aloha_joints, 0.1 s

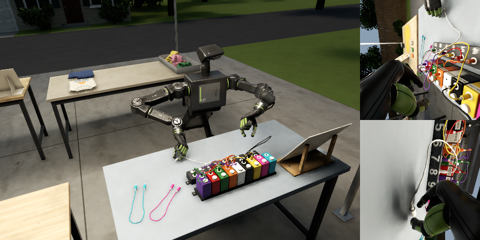R joints 72 78 -97 130 6 -60 28, 466 -363 20, 46 -63 -63, 81 59 0, 12, tips 15 28 124, 15 66 125, 7 43 74, -10 40 66, -22 39 59. L joints 95 12 -73 47 114 -59 -97, 678 -25 239, 66 -26 -70, 37 93 0, 13, tips 15 -27 124, 16 -66 126, 7 -44 74, -10 -40 66, -21 -39 59. Torso joints 359. Base. Camera 1605 -650 935, -84 23 -49, 29 96 -4
[1.656, 0.210, -1.280, 0.827, 1.982, -1.035, -1.694, 0.14, 0.015, -0.027, 0.124, 0.016, -0.066, 0.126, 0.007, -0.044, 0.074, -0.010, -0.040, 0.066, -0.021, -0.039, 0.059, 1.250, 1.363, -1.697, 2.264, 0.111, -1.045, 0.494, 0.13, 0.015, 0.028, 0.124, 0.015, 0.066, 0.125, 0.007, 0.043, 0.074, -0.010, 0.040, 0.066, -0.022, 0.039, 0.059, 0.359, 0.000, 0.000, 0.000]

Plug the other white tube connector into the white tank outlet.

[1.656, 0.211, -1.280, 0.828, 1.982, -1.035, -1.693, 0.14, 0.015, -0.028, 0.124, 0.015, -0.067, 0.125, 0.007, -0.044, 0.074, -0.010, -0.040, 0.066, -0.021, -0.039, 0.060, 1.226, 1.354, -1.704, 2.249, 0.075, -1.038, 0.518, 0.13, 0.015, 0.028, 0.124, 0.014, 0.067, 0.125, 0.007, 0.043, 0.074, -0.010, 0.040, 0.066, -0.021, 0.039, 0.059, 0.359, 0.000, 0.000, 0.000]
